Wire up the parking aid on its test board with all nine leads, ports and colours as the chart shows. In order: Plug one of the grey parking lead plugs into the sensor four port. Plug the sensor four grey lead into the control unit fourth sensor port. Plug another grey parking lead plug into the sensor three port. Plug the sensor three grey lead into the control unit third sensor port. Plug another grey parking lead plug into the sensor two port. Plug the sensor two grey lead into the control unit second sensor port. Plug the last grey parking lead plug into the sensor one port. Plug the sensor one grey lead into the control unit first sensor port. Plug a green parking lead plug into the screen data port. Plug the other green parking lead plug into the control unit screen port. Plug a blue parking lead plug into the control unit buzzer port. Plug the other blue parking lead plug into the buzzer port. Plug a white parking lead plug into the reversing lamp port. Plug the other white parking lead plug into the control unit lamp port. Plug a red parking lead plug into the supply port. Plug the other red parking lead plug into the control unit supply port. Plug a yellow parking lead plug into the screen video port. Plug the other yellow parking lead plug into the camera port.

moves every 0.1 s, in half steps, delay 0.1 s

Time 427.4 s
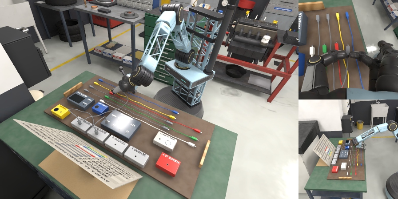C543 R464658445446570548567500574005t500484658i530594676m500512660r470596675e540567513

R500494500
hold
hold
R501472494498502502500
R500442486491504503500
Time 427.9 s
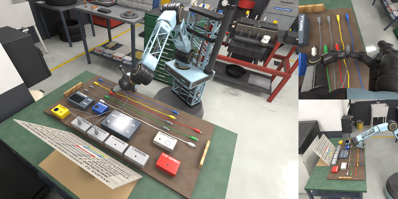C543 R464657445446570548567500574005t500484658i530594676m500512660r470596675e540567513

R502408478485508505500
R502392468476512508500
R502382452465518512500
R502386441452524516500
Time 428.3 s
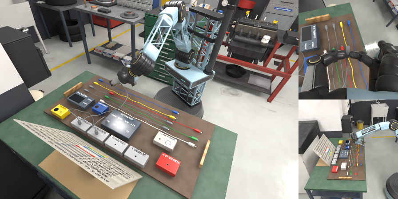C543 R464637439446573542572513569005t500484658i530594676m500512660r470596675e544564516

R502414433446528517500
R504448432443530514500
R502478431441532512500
R501494435439532510500
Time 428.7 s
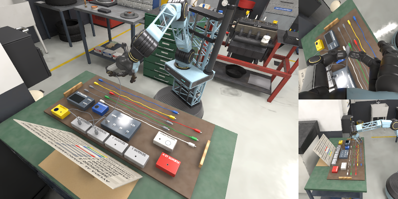C543 R465622425445580524580543541005t500484658i530594676m500512660r470596676e546563516

R501504435440532508500
R503508436438532503500
R503508436439532501500
R503510436439532499500e500492512
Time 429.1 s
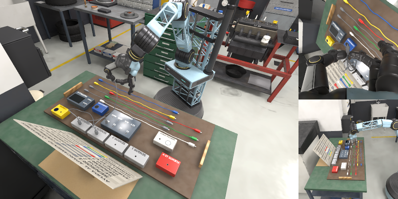C543 R465622411445583502583555499005t500484658i530594676m500512660r470596676e548562517

R504512434440532495500
R504514434438532493500
R504518434439532489500
R504528432439532487500
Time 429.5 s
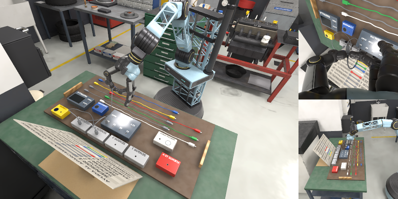C543 R466624397445581481579543458005t500484657i530594676m500512660r470596676e548561517

R503550427440530485500m500475483r500499501
R503570423442528484500
R504586432452522485500
R504594444464516487500
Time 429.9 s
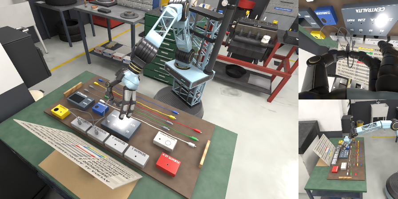C543 R466632383447576463571516431005t500484658i530594676m500512660r470595676e548563514

R505584460477508492500
R500562476488504498500
R502536490496500499500
hold
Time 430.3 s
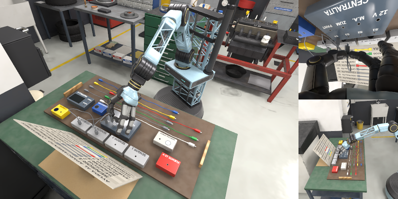C543 R467648373447571454565498424005t500484658i530594676m500512660r470595676e548568507

R498504502
hold
R500502500
hold
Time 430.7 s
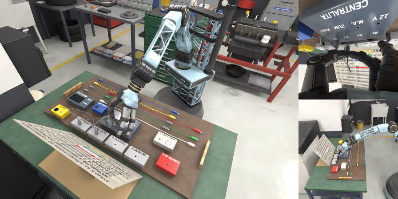C543 R467649373448572454565498424005t500484658i530594676m500512660r470595676e547568507

hold
hold
R497506504499500494500
R495510505498500487500
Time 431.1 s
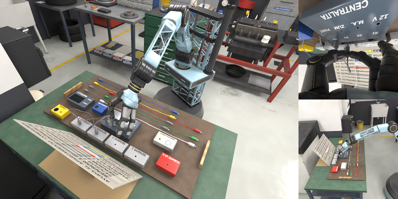C543 R467650373449572453565497424005t500484658i530594676m500512660r470595676e547568508

R493512505498500489500
R500512502
R502514498
R500512500
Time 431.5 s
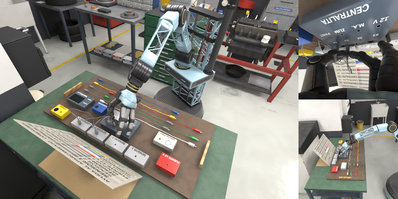C543 R466652374452574453565493424005t500484658i530594676m500512660r470595676e544568509

hold
hold
R500502500t500514492m500475481
hold
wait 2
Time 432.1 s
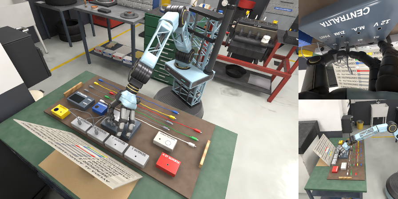C543 R466653374452574453565493424005t500484658i530594676m500512660r470595676e544569508

Ri500511494r500515492
Ri500515492
Ri500515492r500515491
Ri500514491r500514490
Ri500513491r500514490
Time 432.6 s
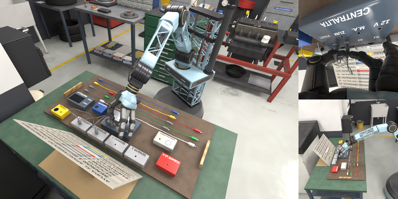C543 R466653374452574453565493424005t500484658i530610668m500512660r470611668e544569508

Ri500511492r500512490
Ri500508494r500508493
Ri500506495
hold
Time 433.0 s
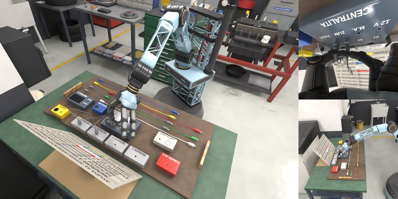C543 R466653374452574453565493424005t500484658i530623658m500512660r470625657e544569508

hold
Rt500506497i500497503m500491495r500496504
Rt500512494i500493506m500482489r500493506
R500502500t500516490i500493506m500475483r500493506
